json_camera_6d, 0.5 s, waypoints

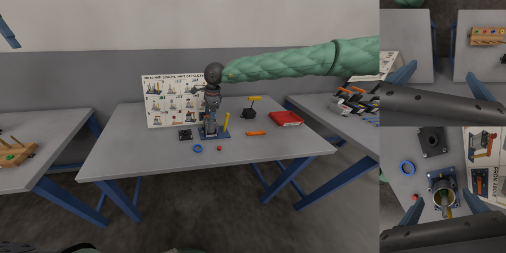R 100 -56 651, -1 76 65, -13 -65 75, 86. L -598 -258 392, 0 76 65, -99 -7 8, 110. Base. Camera 508, 0 -76 -65
{"right": {"position": [0.100, -0.056, 0.651], "rotation": [-0.992, 0.077, -0.101, -0.127, -0.646, 0.753], "gripper": 0.086}, "left": {"position": [-0.598, -0.258, 0.392], "rotation": [-0.103, 0.644, -0.758, -0.995, -0.067, 0.078], "gripper": 0.110}, "base": [0.000, 0.000, 0.000]}

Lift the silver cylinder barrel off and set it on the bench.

{"right": {"position": [0.115, -0.032, 0.674], "rotation": [-0.992, 0.079, -0.099, -0.126, -0.645, 0.754], "gripper": 0.086}, "left": {"position": [-0.599, -0.258, 0.393], "rotation": [-0.103, 0.644, -0.758, -0.995, -0.068, 0.077], "gripper": 0.110}, "base": [0.000, 0.000, 0.000]}
